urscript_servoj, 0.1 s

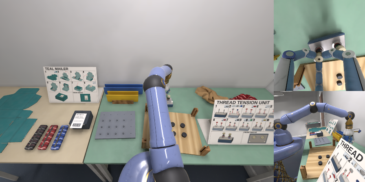R joints 8 64 -39 62 38 66 109, 599 -273 84, 0 0 -100, -91 -42 0, 18, tips 0 -18 132, 15 7 132, -15 7 131. Torso joints 580. Base. Camera 19 126 788, 69 -22 -69, -31 -95 0
servoj([0.1432, 1.1213, -0.6882, 1.0752, 0.6715, 1.1527, 1.9061])
rq_move(222)
set_thumb([0.000, -0.018, 0.132])
set_index([0.015, 0.007, 0.132])
set_middle([-0.015, 0.007, 0.131])
set_torso([0.580])
set_base([0.000, 0.000, 0.0000])

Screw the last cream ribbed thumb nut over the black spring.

servoj([0.1158, 1.1493, -0.7664, 1.0693, 0.7438, 1.1828, 2.3645])
rq_move(249)
set_thumb([0.000, -0.013, 0.129])
set_index([0.008, 0.004, 0.127])
set_middle([-0.008, 0.005, 0.128])
